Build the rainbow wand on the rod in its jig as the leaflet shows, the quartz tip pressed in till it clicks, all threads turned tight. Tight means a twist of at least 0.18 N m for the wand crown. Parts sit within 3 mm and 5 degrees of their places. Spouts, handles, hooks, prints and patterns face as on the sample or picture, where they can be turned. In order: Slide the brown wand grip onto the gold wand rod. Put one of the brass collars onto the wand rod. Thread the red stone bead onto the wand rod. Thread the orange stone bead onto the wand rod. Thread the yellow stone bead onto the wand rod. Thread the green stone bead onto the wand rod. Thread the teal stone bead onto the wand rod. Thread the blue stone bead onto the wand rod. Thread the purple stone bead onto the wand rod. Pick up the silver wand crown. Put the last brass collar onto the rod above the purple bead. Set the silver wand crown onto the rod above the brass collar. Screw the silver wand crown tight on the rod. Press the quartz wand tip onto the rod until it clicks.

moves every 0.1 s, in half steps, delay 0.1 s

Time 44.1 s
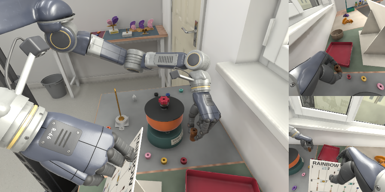C535 R485563300515592536592501460038t515510624i515583625m506543574r490540566l479539559e401564257 L532603350469594485459500591007t515469624i516438626m507455563r490458556l479459551e486576434

R570496461492514502500t500504500m500500501 L481394507e520458508
R551496473494510501500t500499500m500500501r500500501l500500501 L477396508e519456506
R526498484t500510499i501489499m500500498r500500498l500500499 L464402512e513464511
Rt500502500i500499500m500500499r500500499l500499500 L446416517e504476521
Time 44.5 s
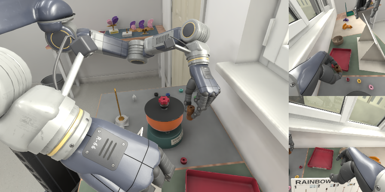C535 R497563293515594530588501453030t515515624i515576625m506543574r490540566l479539560e407558259 L527580352469594485459501591007t515469624i516438626m507455563r490458556l478459551e489567437

Rt500507499i500494499l500500499 L424456524e487504532
Rt500498500i500505500m500500501r500500501l500500501 L409496529e469530541
Rt500498500 L406526531e457548543
Ri500504501 L412538530
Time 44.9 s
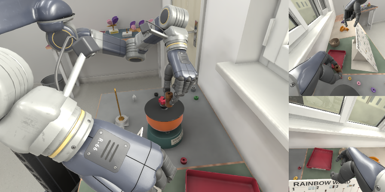C535 R497563293516594530588500453027t515518624i515575625m506543574r490540566l478539560e407559259 L509577358469594485458501591007t515469624i516438626m507455563r490458556l478459551e483572446

L429534524
L447524516
L471514509
hold
